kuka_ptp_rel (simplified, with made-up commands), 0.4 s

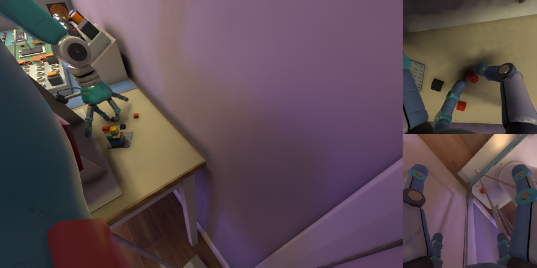R joints 11 39 -86 97 -164 60 172, 122 -222 670, -1 0 -100, 0 100 0, 126, tips 0 -73 123, 72 0 123, 0 72 123, -72 0 123. L joints 12 89 -71 88 104 -27 -69, 216 593 817, 6 -11 -99, -51 85 -12, 23, tips 0 18 123, 96 0 109, 0 -18 123, -96 0 108. Torso joints 591. Base. Head 47 45. Camera 131 59 1188, 48 52 -71, 73 -68 0

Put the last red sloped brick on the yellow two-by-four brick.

L: PTP_REL {A1 0.01, A2 0.12, A3 0.05, A4 0.11, A5 0.02, A6 -0.05, A7 0.02}
L: GRIP(11.0)
L: SET_thumb({thumb_x 0.0, thumb_y -7.2, thumb_z -0.4})
L: SET_middle({middle_x 0.0, middle_y 6.4, middle_z 0.0})
